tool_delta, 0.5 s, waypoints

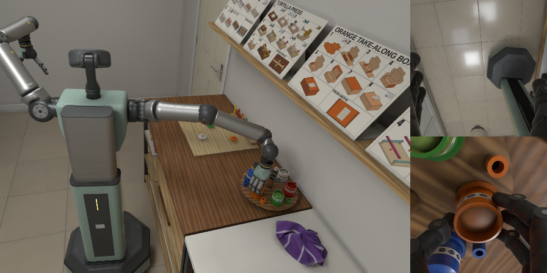R 390 1020 1032, -1 100 -1, -68 -2 -73, 50, tips 0 -35 145, 23 24 147, 0 33 146, -23 22 147. L -923 784 1586, 0 100 0, 99 0 15, 126, tips 0 76 145, 23 -74 147, 0 -74 147, -23 -74 147. Base. Camera 1104, 7 58 81, 99 -12 0

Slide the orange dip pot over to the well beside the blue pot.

R465488500501499540483t500523494i500486496m500487498r500487497 L499499500 B500500500
